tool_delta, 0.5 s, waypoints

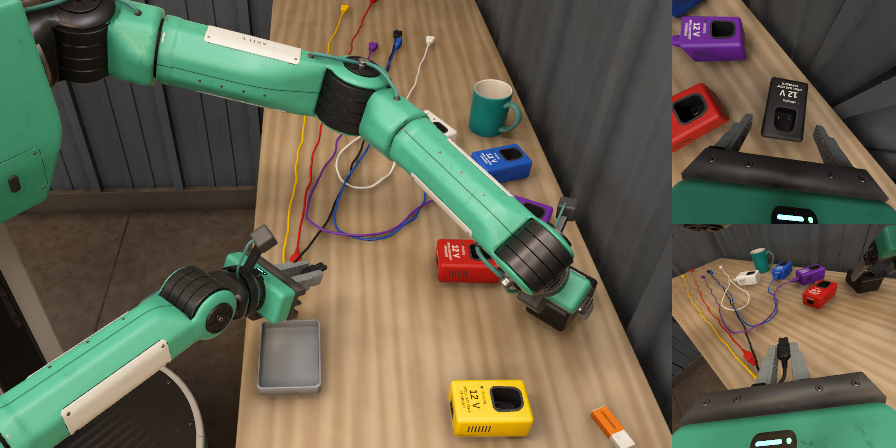R -43 700 657, 61 45 66, 73 1 -68, 18. L 325 738 650, 41 81 43, 72 0 -69, 90. Camera 795, 0 68 74, 100 0 0

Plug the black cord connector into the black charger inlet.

R500500500500500500482 L500501548500500500500
